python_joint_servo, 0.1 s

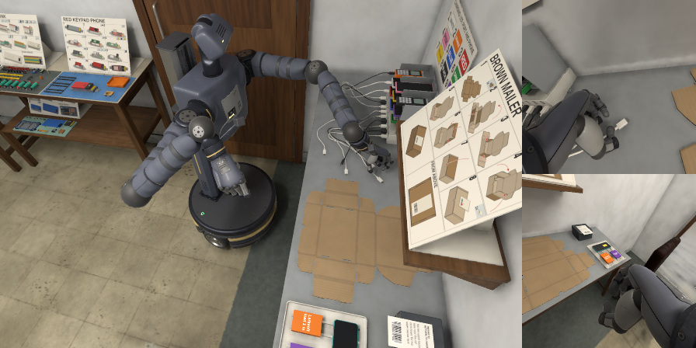R joints 79 86 -35 125 -101 104 -98, 419 -398 1040, 24 24 -94, 71 -70 0, 13, tips 17 28 106, 17 67 108, 6 43 74, -10 40 66, -22 39 60. L joints 98 3 -116 53 -110 63 -69, 753 36 810, 23 -24 -94, -73 -69 0, 9, tips 17 -30 106, 18 -64 108, 6 -43 74, -10 -40 66, -22 -39 59. Torso joints 521. Base. Camera 768 -862 1804, -34 54 -77, 88 46 -6
right.servo_j([1.378, 1.492, -0.608, 2.174, -1.762, 1.813, -1.710])
right.gripper.move(0.013)
right.move_thumb(0.017, 0.028, 0.106)
right.move_index(0.017, 0.067, 0.108)
right.move_middle(0.006, 0.043, 0.074)
right.move_ring(-0.010, 0.040, 0.066)
right.move_little(-0.022, 0.039, 0.060)
left.servo_j([1.713, 0.046, -2.020, 0.921, -1.914, 1.097, -1.206])
left.gripper.move(0.009)
left.move_thumb(0.017, -0.030, 0.106)
left.move_index(0.018, -0.064, 0.108)
left.move_middle(0.006, -0.043, 0.074)
left.move_ring(-0.010, -0.040, 0.066)
left.move_little(-0.022, -0.039, 0.059)
torso.move(0.521)
base.move(0.000, 0.000, 0.000)

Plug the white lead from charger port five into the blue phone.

right.servo_j([1.379, 1.491, -0.607, 2.175, -1.762, 1.815, -1.709])
right.move_thumb(0.017, 0.027, 0.106)
right.move_index(0.017, 0.068, 0.107)
right.move_little(-0.021, 0.039, 0.060)
left.servo_j([1.680, -0.025, -2.027, 0.817, -1.907, 1.153, -1.146])
left.move_thumb(0.018, -0.030, 0.107)
left.move_index(0.018, -0.065, 0.108)
left.move_middle(0.006, -0.044, 0.074)
left.move_little(-0.021, -0.039, 0.059)
